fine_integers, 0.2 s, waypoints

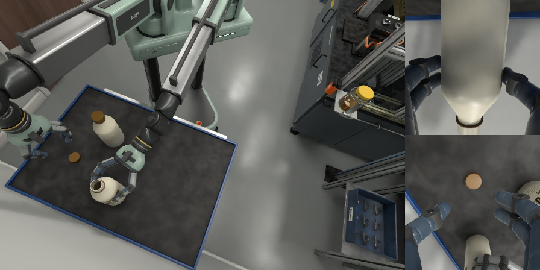R 486 -619 1095, 0 0 -100, -46 89 0, 54, tips 0 -36 145, 12 35 147, -12 35 147. L 660 -515 1062, 47 -83 -29, 87 49 0, 66, tips 0 41 145, 12 -42 147, -12 -42 147. Camera 840 -351 1705, -34 24 -91, 40 91 10
48593,-61921,109533,-7509,30473,-2,5395,0,-3601,14534,1152,3483,14655,-1152,3526,14699,66024,-51517,106238,9695,16674,-7209,6555,0,4065,14494,1151,-4170,14667,-1152,-4231,14666

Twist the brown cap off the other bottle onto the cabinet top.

48618,-61915,109520,-7509,30474,-1,5389,0,-3620,14607,1151,3471,14662,-1151,3514,14706,66018,-51541,106124,9715,16678,-7206,7248,0,4465,14494,1152,-4670,14667,-1152,-4731,14666
